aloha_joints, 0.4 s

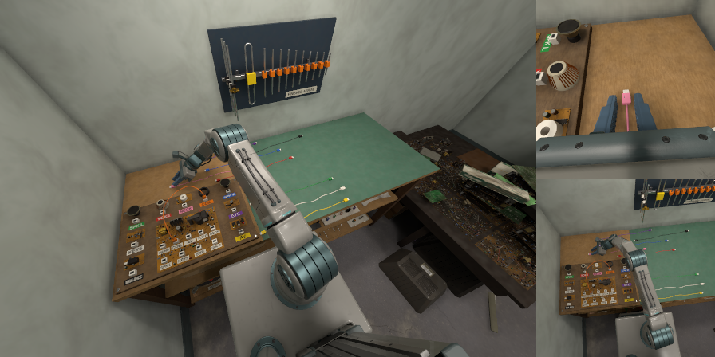R joints -11 68 10 68 62 49 59, 673 351 39, 0 79 -61, 100 0 0, 23. Torso joints 521. Base. Camera -6 122 746, 58 -23 -78, -37 -93 0
[-0.186, 1.189, 0.166, 1.189, 1.079, 0.856, 1.022, 0.21, 0.521, 0.000, 0.000, 0.000]

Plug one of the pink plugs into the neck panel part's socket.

[-0.213, 1.238, 0.168, 1.145, 1.083, 0.829, 1.035, 0.21, 0.521, 0.000, 0.000, 0.000]
